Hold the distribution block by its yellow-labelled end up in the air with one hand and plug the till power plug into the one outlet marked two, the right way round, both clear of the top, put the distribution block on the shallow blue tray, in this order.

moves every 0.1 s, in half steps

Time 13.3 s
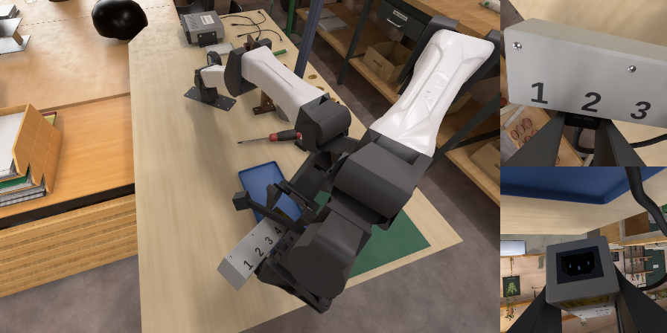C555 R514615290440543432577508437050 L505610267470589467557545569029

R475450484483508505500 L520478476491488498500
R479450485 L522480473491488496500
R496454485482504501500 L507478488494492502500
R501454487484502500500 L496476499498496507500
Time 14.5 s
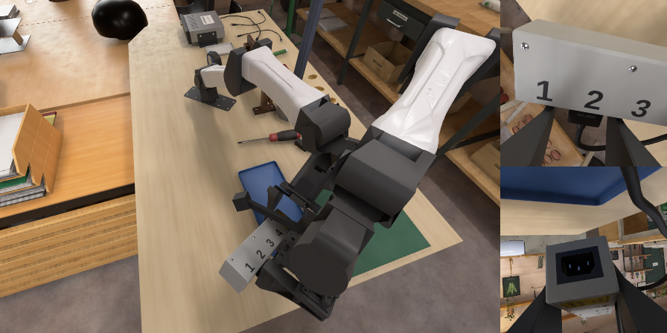C555 R514616289441543432577507437050 L506610266471589465556545570050

L505486497505504503500
R493450489485502500500 L512486497509514504500
R478448489484502496500 L521478494517526508500
R459444492486500493500 L529476492525538514500
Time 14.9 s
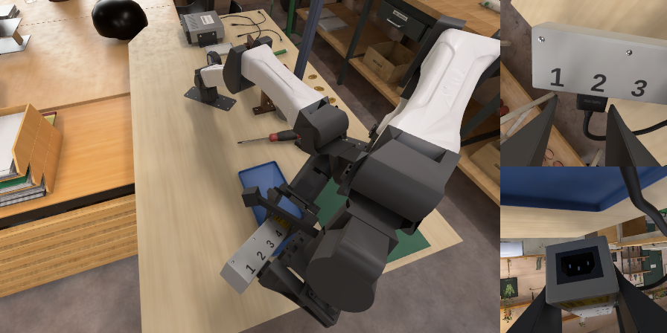C555 R513618289442544432578507438050 L508606265465590473561544566050

R425436497488496487500 L533480491529548521500
R397430501491492484500 L533486493526556528500
R379428504493490481500 L530492496520558534500
R376430502495488483500 L527498501512562536500
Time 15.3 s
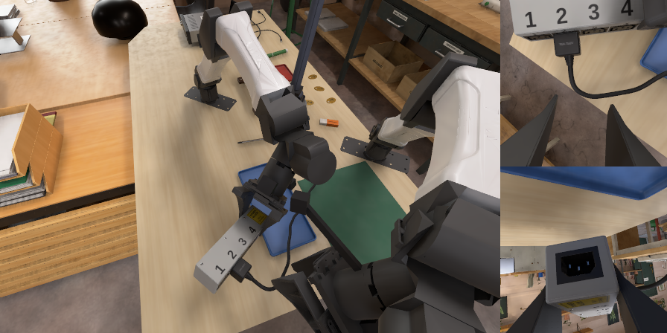C555 R498616291451553430583503444050 L513603265447585499573546551050

R376434502495486483500 L523508515502564537500
R384438500495486483500 L518516530490568534500
R406440496492488486500 L512512551476568527500
R433438489487492489500 L503504565464570522500
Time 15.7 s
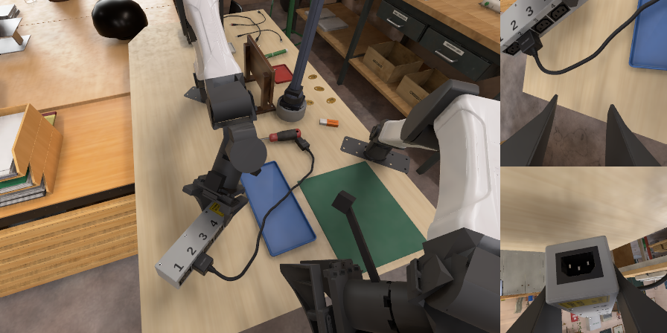C555 R481616294463563432588501453050 L516605270436575516577562516050

R458436482481498493500 L509510587459570515500
R479434477 L515510602455572510500
L521506610453570511500
L523504610453570511500
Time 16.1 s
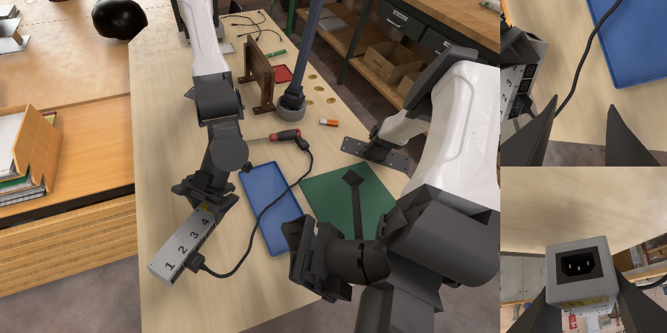C555 R477617295465565433589500454050 L518608284439576523571565475050

L529506614456570512500
L534512619456574512500
L539516622458574511500
L539518622460574513500
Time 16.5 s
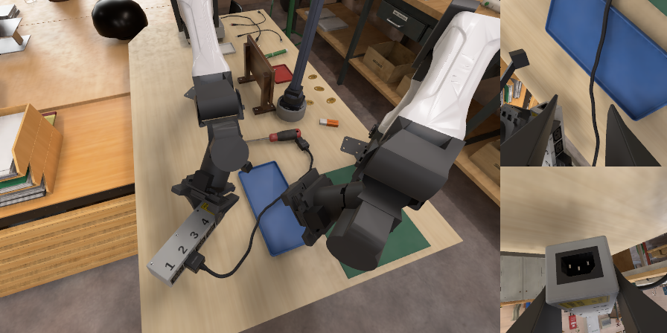C555 R477617295465565433589500454050 L523609304444578529546558433050

L538520618462574514500
L537522614464572514500
L537526614464574514500
L535528615464576514500
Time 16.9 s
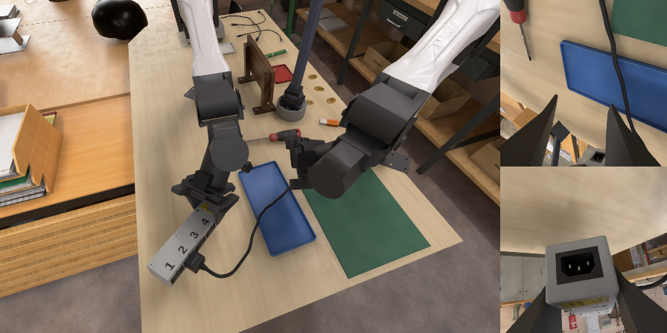C555 R477617295465565433589500454050 L530614327453580536502542409050

L534530611464576514500
L535532607466574511500
L535534607464572512500
L535538609462572512500
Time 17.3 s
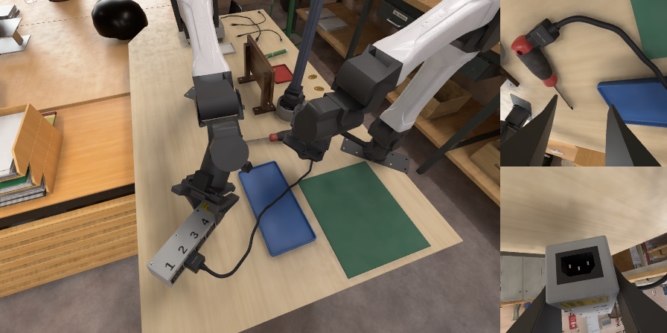C555 R477617295465565433589500454050 L535619346463585538459522411050

L532538605462570512500
L530536597463562510500
L523530577469548508500
L519522557477536508500
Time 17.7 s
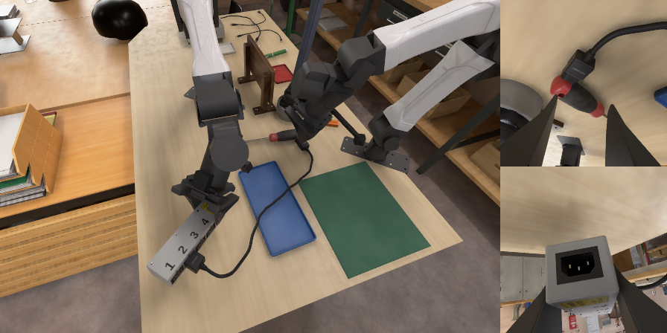C555 R477617295465565433589500454050 L539624362470589533430503428050

L513514532485520506500
hold
hold
hold
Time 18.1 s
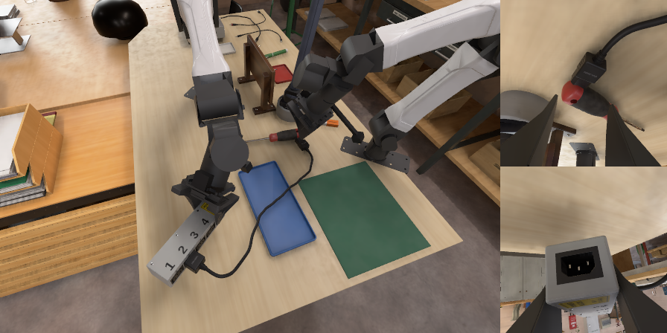C555 R477617295465565433589500454050 L540625365471590531426499433050

L501512498501506498500
L501520496501514498500
L501532496503528495500
L501538496501536496500
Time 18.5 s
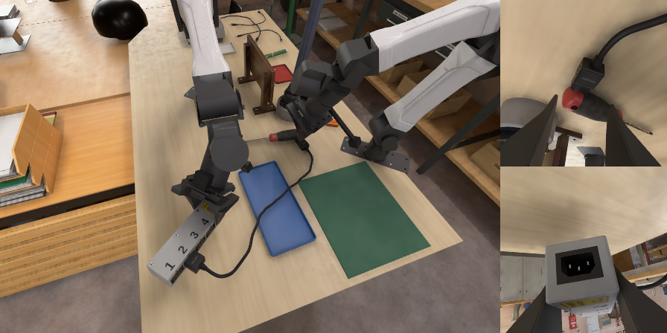C555 R477617295465565433589500454050 L540627364474590534421500439050

L499542496501540498500
L501544496501536498500
L501548496502524499500
L501550498502514499500
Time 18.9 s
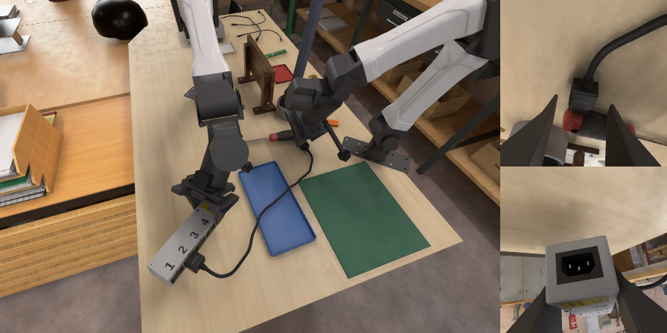C555 R477617295465565433589500454050 L540635363482591538410501457050

L504542501
L502530501
hold
hold
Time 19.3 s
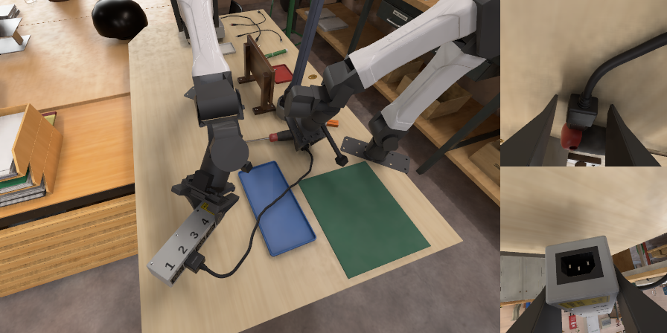C555 R477617295465565433589500454050 L540638363483591538409501458050

L502512501502502499460
L502512501502502499460
L504512501501500498460
hold
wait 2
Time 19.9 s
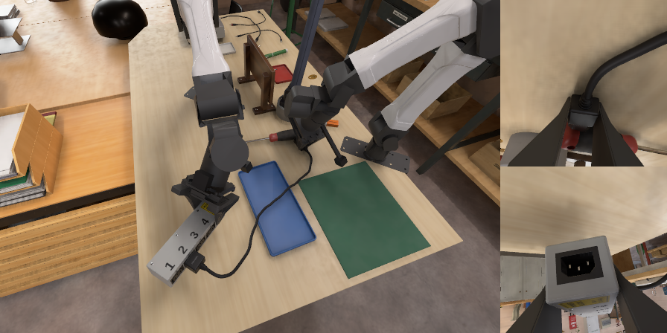C555 R477617295465565433589500454050 L539638363482591539409500458026

R509436479477496498500 L501496496502500499500
R521438484477490498500 L497480490501498502500
R527440493477482498500 L498462486499490502500
R537440498479476497500 L494444485499480504500
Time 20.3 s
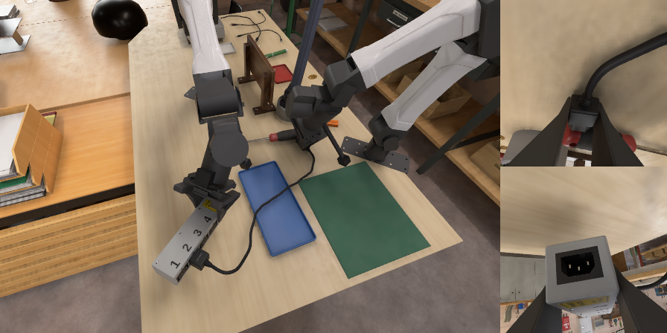C555 R479617297469565431591501460050 L541636362482591538410501456026

R545438505478470496500 L487436491498466507500
R550438507478466496500 L479438497498454507500
R553440511478462496500 L470452504498444507500
R553442511481462497500 L461466508499440504500
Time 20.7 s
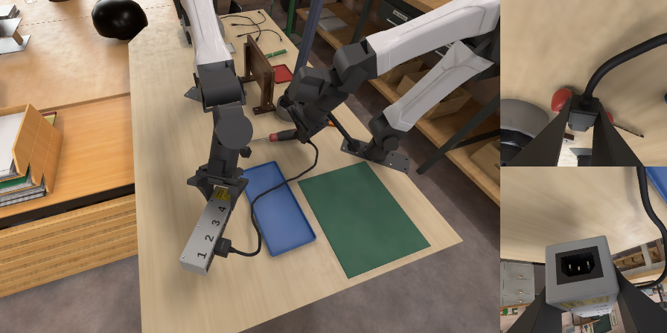C555 R486617303484566427598500478050 L538627362472590532426500433026

R553442511480464495500 L458480511499436502500
R553444511480464495500 L456488514499436502500
R557448514480462495500 L458490513498434501500
R565454518480460495500 L458490513499434502500
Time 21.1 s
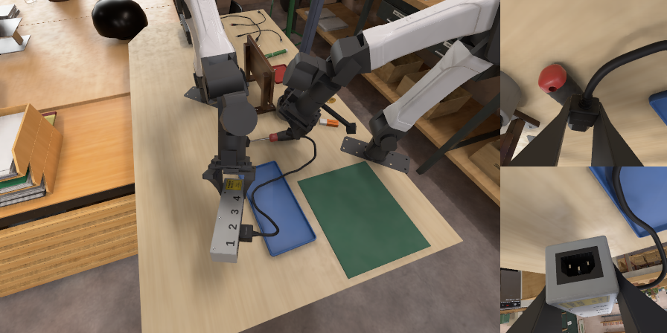C555 R493617309499568426600500499050 L533626365463591520455501411026

R574458521480458493500 L458486513497434503500
R579462522481458493500 L460486513497434503500
R579466524481458493500 L464486514496430501500
R579468522481458491500 L468486513496430501500
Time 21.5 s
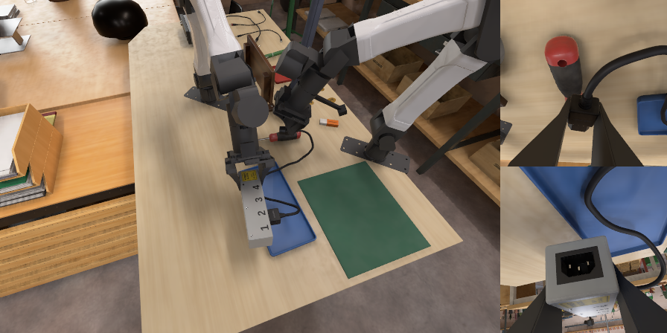C555 R503620317516569429598500522050 L527625367459591503493500400025

R577468523481460491500 L470488512496432501500
R573466518481462491500 L473490509496438501500
R565460510481470491500 L479492506496452501500
R554456500480476489500 L484494502496464499500
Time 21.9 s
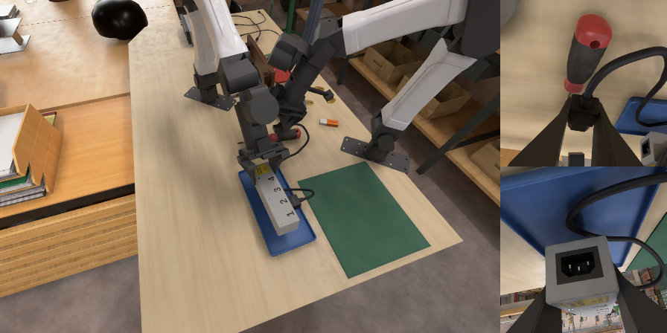C555 R512624324529570435592499539050 L523623370460591489526500403025

R541450489
L495498497498490499500
hold
hold
L506486498498502501500
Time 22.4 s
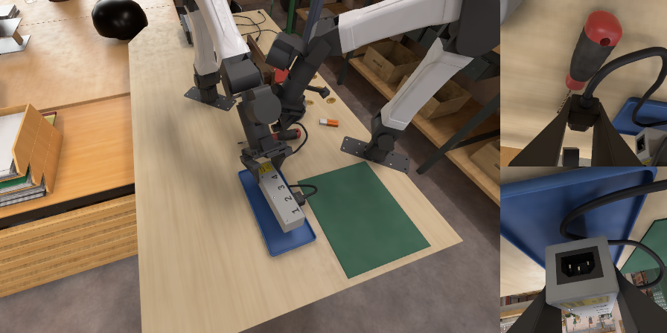C555 R513625325531571436591498542050 L522623370460591487532500405025

L513474501501506502500
L527454501501510502500
L542436501500514500500
L554424500499516498500
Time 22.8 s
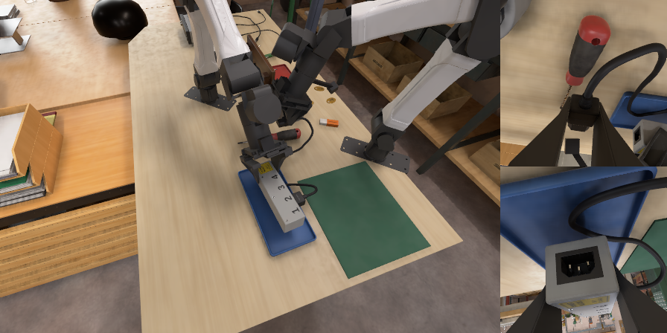C555 R513625325531571436591498542050 L527617370460591490526501404025

L562422498499516498500
L567422494499518498500
L567422494499518496500
L565424495499516496500
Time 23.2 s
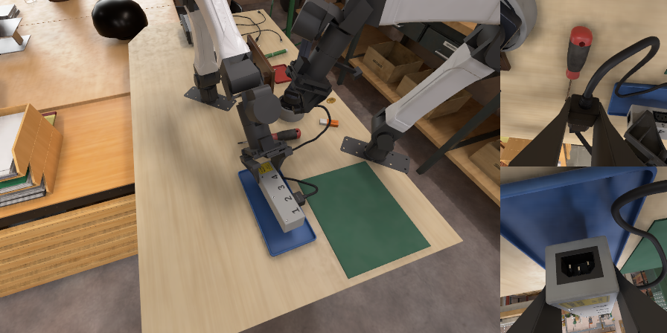C555 R513625325531571436591498542050 L536606370461592493518501402025

L559428495499516498500
L550440495499512498500
L538454494499510498500
L526472495
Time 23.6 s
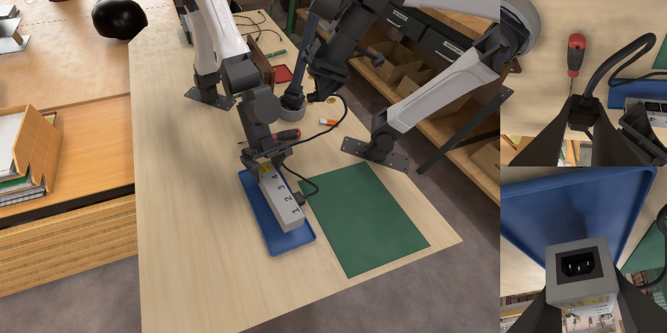C555 R513625326531571436591498542050 L544596369462592497511501401025

hold
L508490498
hold
R522444473478494489500
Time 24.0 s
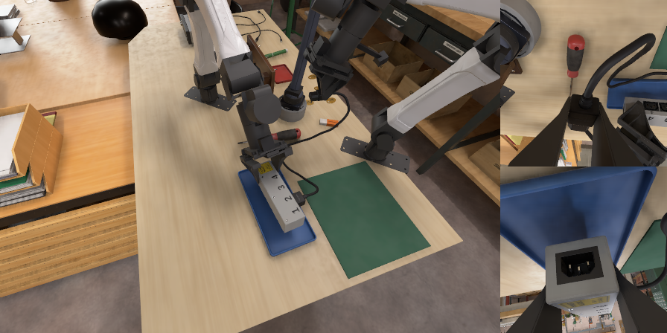C555 R513625325531571436591498542050 L545595369462593497510501401025

R517456471483496492500
R512468466488496493500
R510484466495496495500
R510496466498494499500
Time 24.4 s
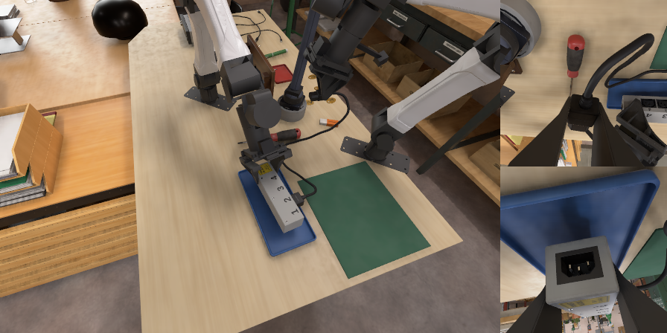C555 R512628326530574440590498543050 L545595369462593497510501401025

R505506474500496500500
R502508483499496498500
R503502487497496497500
R503500489498498499525
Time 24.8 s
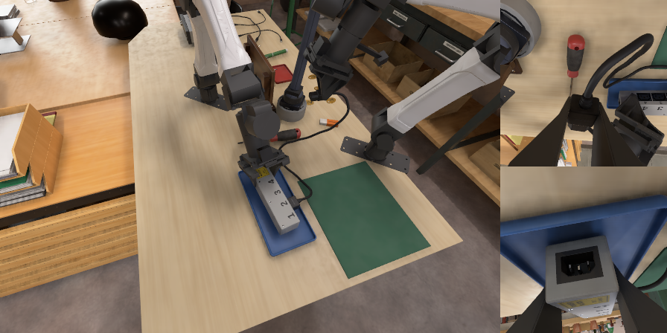C555 R511632327528578444590498544050 L545595369462593497510501401025

R504502491498498499500
R504504491
hold
hold
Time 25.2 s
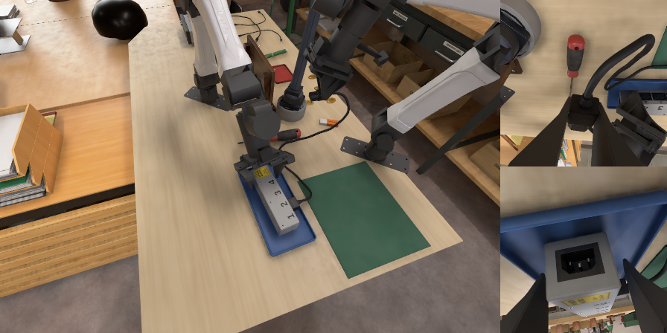C555 R511632326529577443590498544075 L545595369462592497510501401025

hold
R496492509
R492476523
R485452535
R477428539 L499494498
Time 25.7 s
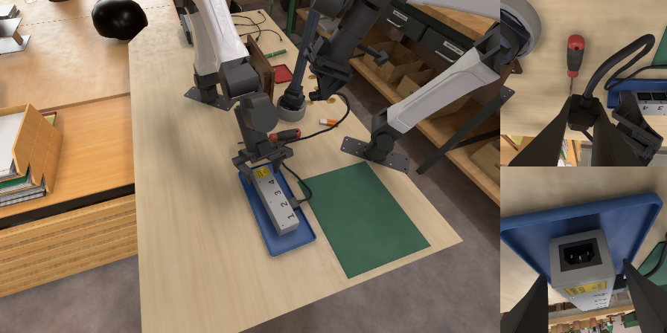C555 R510628329529577443590498544075 L545595369462592497510501401025

R471406537498502499500 L480498495499496502500
R459398534498506499500 L455502494499490502500
R436402517498512499500 L420508495496484501500
R411414499498520499500 L395514495497478503500
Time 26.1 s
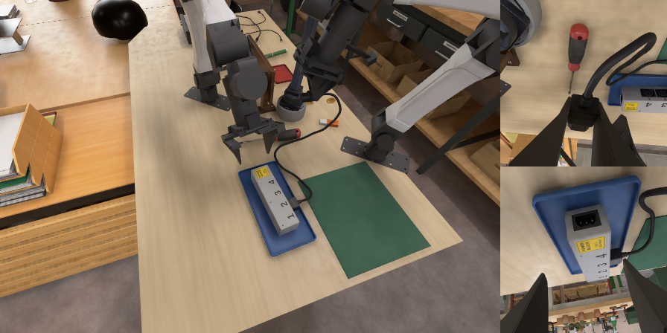C555 R504615334527577443591498541075 L539596369462592495514500401025

R394434489500526500500 L377520496497476503500
R384450486501528502500 L371526491497476505500
R379458489502530501500 L368530486497476503500
R372460495502534499500 L369536481495476503500
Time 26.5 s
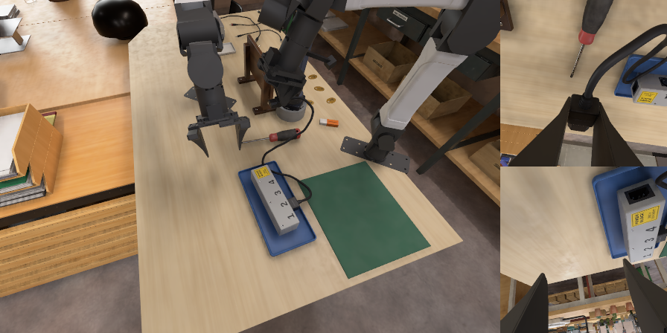C555 R482607332515579440597499523075 L517601369462592489529501404025

R371462506502536499500 L372544478495474503500
R369464514500536500500 L375550476495474503500
R369470527502536501500 L378554471495476503500
R371476535502538501500 L382554468495478503500
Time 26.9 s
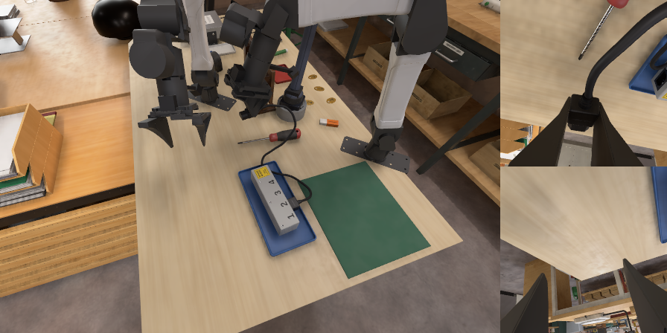C555 R460603335501580441600500501075 L497609367463592484541501409025

R375486544504538499500 L382560461495478503500
R383494550506536498500 L383566457493478504500
R386502560506536498500 L384574454492478502500
R390512569506538498500 L391580455492480502500
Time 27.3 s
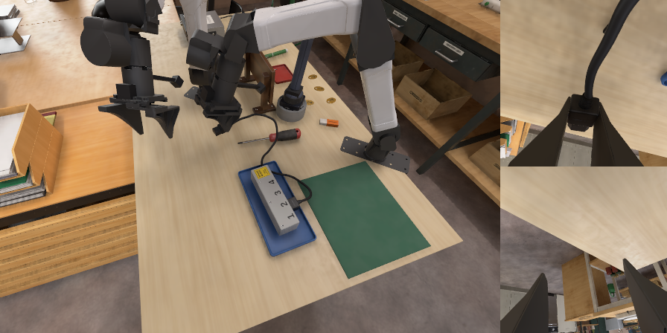C555 R439602343488582444598500478075 L477619362464591479552501414025

R393520579506540498500 L411586460494482500500
R397524586508542498500 L434590464494486500500
R405526586506540498500 L466592472495490495500
R418526582503536497500 L490586478494494493500
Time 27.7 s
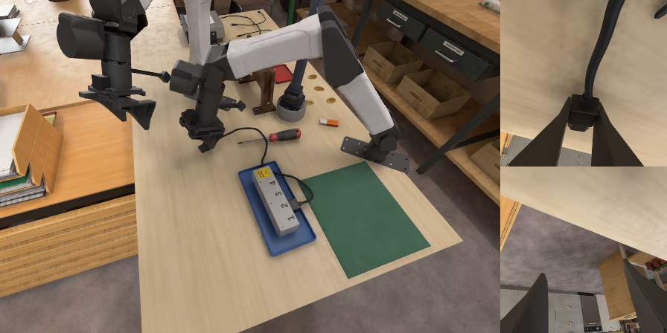C555 R421606356475584451590500455075 L467633359465590476558501418025

R436520569501530498500 L502562483
R452514554500522500500 L508542483497498495525
R473506532500514500500 L510530485
R490504517
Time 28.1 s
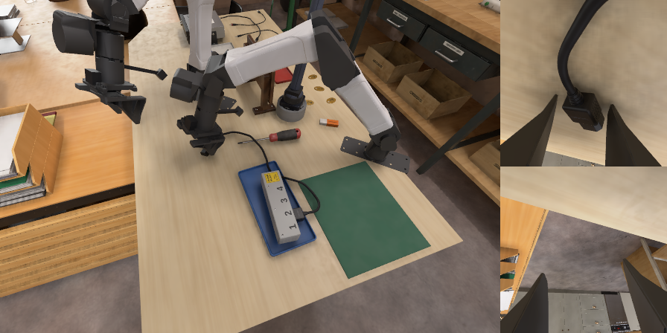C555 R414608364470584455583500445075 L465637360463590477558503419050

R498502507 L519526478493498489500
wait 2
L514500492497498495500
L512476505498500499500
L516450512498498501500
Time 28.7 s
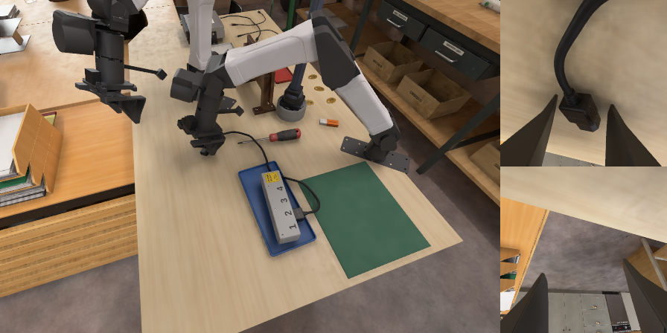C555 R413608365470584456583500444075 L466637360464590477558502418050

L520422511497498503500
L521396515
L524380512
L537388492500500506500
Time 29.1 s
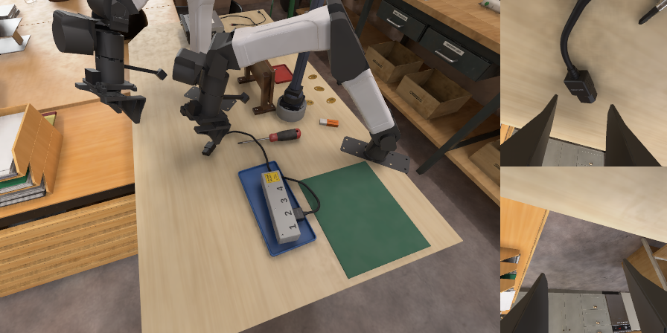C555 R413608365470584456583500444075 L471624362464590476558501419050

L550406464501500502500
L558426447
L560442436
L553458442501500498500
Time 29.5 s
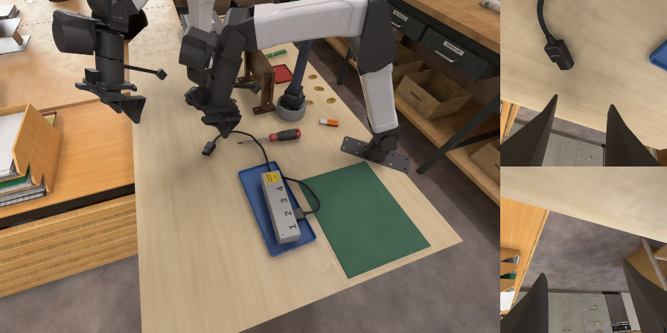C555 R413608365470584456583500444075 L479612353463590476558502419050

L541470458
L527480476
hold
hold
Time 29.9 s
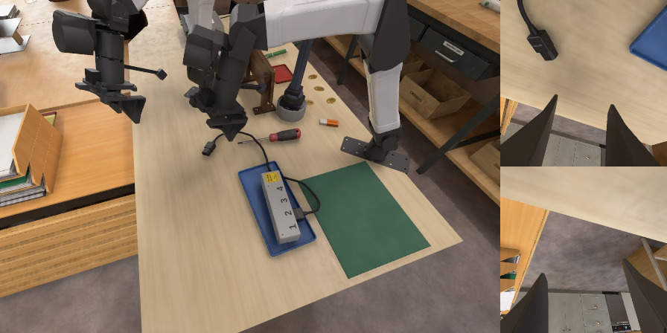C555 R413608365470584456583500444075 L482609349464590476558502419050

hold
hold
hold
hold
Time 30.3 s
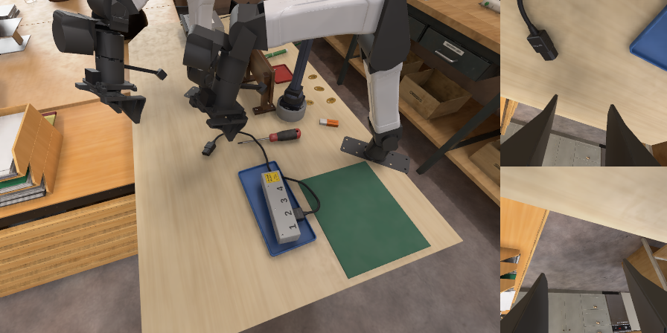C555 R413608365470584456583500444075 L482609349464590476559502419050

hold
hold
